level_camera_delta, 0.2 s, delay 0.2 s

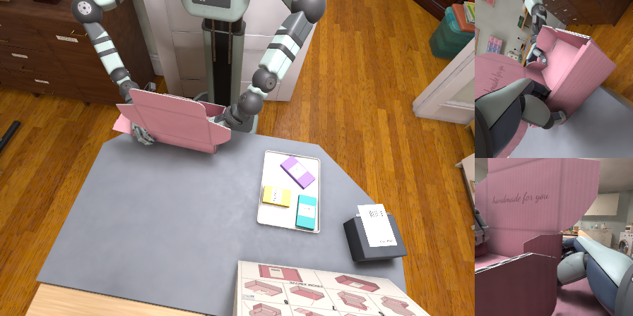R -240 751 483, 74 50 -45, -25 -42 -87, 48, tips 24 13 104, 17 74 105, 3 74 105, -10 69 102. L -37 728 464, -4 98 -20, 99 1 -15, 17, tips 13 -24 103, 18 -53 107, 4 -54 105, -10 -61 102. Base. Camera 765, 4 88 47, 100 -5 0

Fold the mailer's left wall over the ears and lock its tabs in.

R499509501501499502511t489489501i500499500m500499500r500500500 L503504497500500499485t502477491i499523490m500506498r500505499 B500500500
